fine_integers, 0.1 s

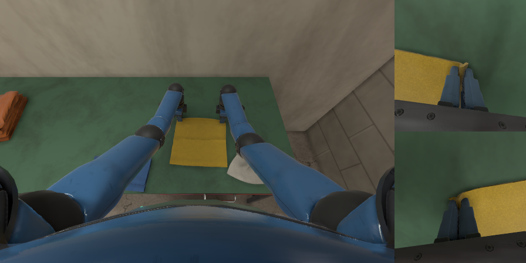R 626 -149 836, -6 0 -100, -100 7 6, 7. L 641 103 836, -4 0 -100, 100 -6 -4, 10. Base. Head 0 60. Camera 96 0 1629, 50 0 -87, 0 -100 0
62609,-14929,83631,21111,-22620,-682,653,64061,10297,83591,-22701,-21286,495,988,0,0,0,-9,10509

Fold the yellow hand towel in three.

62124,-14928,83336,21087,-22572,-737,712,63589,10297,83362,-22670,-21259,545,818,8,1,0,-14,10507
